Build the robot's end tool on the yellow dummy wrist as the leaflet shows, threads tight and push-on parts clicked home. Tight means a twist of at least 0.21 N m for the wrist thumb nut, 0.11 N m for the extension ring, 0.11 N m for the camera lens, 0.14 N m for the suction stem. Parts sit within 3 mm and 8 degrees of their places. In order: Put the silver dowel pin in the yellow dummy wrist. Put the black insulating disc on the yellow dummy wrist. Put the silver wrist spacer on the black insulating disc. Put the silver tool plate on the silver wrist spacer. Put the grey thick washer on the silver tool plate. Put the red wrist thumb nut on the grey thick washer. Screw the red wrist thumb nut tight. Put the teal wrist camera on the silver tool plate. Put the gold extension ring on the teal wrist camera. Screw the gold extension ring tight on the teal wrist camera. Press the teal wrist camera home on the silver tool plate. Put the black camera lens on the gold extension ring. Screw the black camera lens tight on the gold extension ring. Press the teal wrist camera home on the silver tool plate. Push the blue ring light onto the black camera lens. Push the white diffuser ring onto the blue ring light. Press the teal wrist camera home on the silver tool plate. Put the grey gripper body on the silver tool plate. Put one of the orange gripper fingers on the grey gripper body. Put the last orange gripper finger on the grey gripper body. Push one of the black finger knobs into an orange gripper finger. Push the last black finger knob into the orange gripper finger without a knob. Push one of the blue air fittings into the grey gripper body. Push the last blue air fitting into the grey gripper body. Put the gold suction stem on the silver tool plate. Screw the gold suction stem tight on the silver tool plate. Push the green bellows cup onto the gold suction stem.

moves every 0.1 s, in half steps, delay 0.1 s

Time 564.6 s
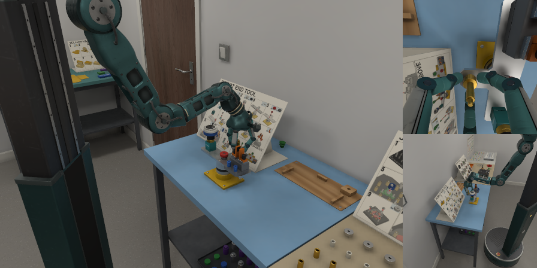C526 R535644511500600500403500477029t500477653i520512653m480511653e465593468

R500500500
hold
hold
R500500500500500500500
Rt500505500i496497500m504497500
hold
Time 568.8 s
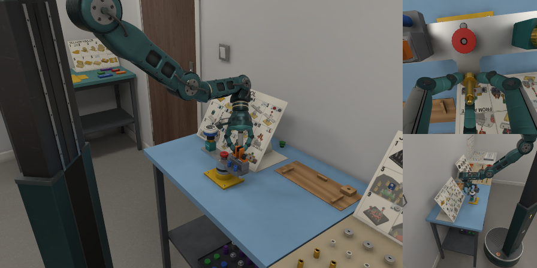C526 R536644511500600500476500597029t500477652i520511652m480511652e482577486

R498500499500392498500
R498500499500392498500
R498500499500392500500
R498500499500392500500
R498500499500392500500
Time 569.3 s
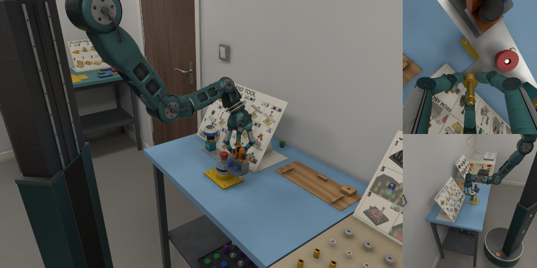C526 R536644511499600500405500530029t500477652i520511652m480511652e469590474

R499500496502392500500
R501500498502418500500
R502500500501460498500
hold
hold
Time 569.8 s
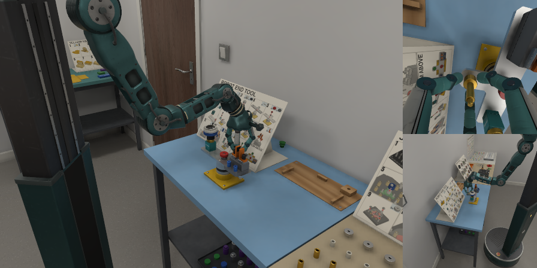C526 R536644511501600500404501472029t500477652i520511652m480511652e465593467

hold
Rt500505500i496498500m504498500
hold
Rt500505500i496498500m504497500
Ri499500500m501500500
